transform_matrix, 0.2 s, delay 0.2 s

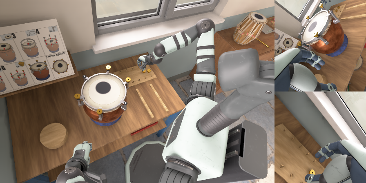R 432 -391 208, 1 1 -100, 77 -63 0, 38, tips 12 14 105, 19 64 106, 5 64 105, -8 34 56. L 397 241 323, -3 -1 -100, -51 86 0, 43, tips 13 -12 105, 20 -67 105, 5 -67 105, -8 -34 55. Base. Camera 246 316 1012, 13 -54 -83, -90 -42 13
right matrix: 0.633 0.774 0.005 0.432 0.774 -0.633 0.008 -0.391 0.010 -0.001 -1.000 0.208; gripper: 0.038; thumb: 0.012 0.014 0.105; index: 0.019 0.064 0.106; middle: 0.005 0.064 0.105; ring: -0.008 0.034 0.056
left matrix: -0.862 -0.506 -0.027 0.397 -0.506 0.862 -0.014 0.241 0.030 0.002 -1.000 0.323; gripper: 0.043; thumb: 0.013 -0.012 0.105; index: 0.020 -0.067 0.105; middle: 0.005 -0.067 0.105; ring: -0.008 -0.034 0.055
base: 0.000 0.000 0.000

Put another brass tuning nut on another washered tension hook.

right matrix: 0.622 0.783 0.009 0.429 0.783 -0.622 0.011 -0.478 0.015 0.000 -1.000 0.130; thumb: 0.013 0.015 0.105; middle: 0.005 0.065 0.105
left matrix: -0.862 -0.506 -0.028 0.397 -0.506 0.862 -0.014 0.241 0.031 0.002 -1.000 0.322; index: 0.020 -0.068 0.105; middle: 0.005 -0.068 0.105; ring: -0.008 -0.033 0.055
